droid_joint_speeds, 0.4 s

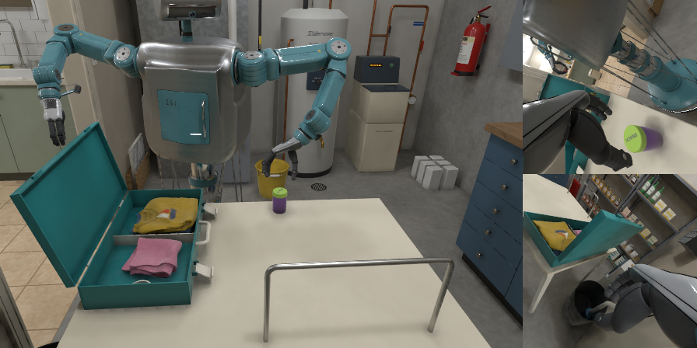R joints 45 109 -57 133 98 -33 -10, 334 -360 1043, 0 0 -100, 82 57 1, 34, tips 15 23 124, 21 71 125, 4 71 126. L joints 75 124 -115 132 125 -38 -125, 174 377 937, 34 0 -94, -1 100 0, 75, tips 15 -2 124, 21 -92 125, 4 -92 125. Torso joints 367. Base. Camera 1232 596 1477, -86 -23 -45, -27 96 1

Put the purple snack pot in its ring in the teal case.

[0.00, 0.00, 0.00, 0.00, 0.00, 0.00, 0.00, 0.65, 0.000, 0.000, 0.000, 0.000, 0.000, 0.000, 0.000, 0.000, 0.000, 0.03, -0.07, -0.06, -0.05, 0.00, 0.04, -0.03, 0.22, 0.000, 0.000, 0.000, 0.000, 0.000, 0.000, 0.000, 0.000, 0.000, 0.000, 0.000, 0.000, 0.000]
